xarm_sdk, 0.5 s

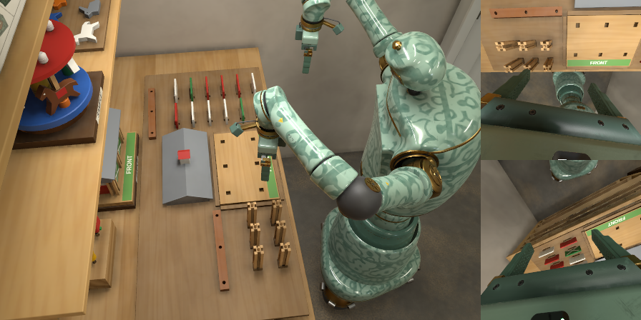R 395 -206 295, 0 0 -100, 0 100 0, 110. L 485 221 284, 0 0 -100, 0 -100 0, 110. Base. Camera 465 913 1193, 8 -60 -80, -99 -13 0
right.set_servo_cartesian([395.0, -206.5, 294.5, 180.0, -0.1, -180.0])
right.set_gripper_position(850)
left.set_servo_cartesian([485.0, 220.9, 284.0, -180.0, 0.0, 0.0])
left.set_gripper_position(850)
base.move(0.0, 0.0, 0.0)

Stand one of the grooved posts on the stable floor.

right.set_servo_cartesian([395.3, -206.1, 294.5, 180.0, -0.1, -180.0])
left.set_servo_cartesian([485.4, 221.2, 283.8, -180.0, 0.0, 0.0])
base.move(57.7, -30.5, 5.5)
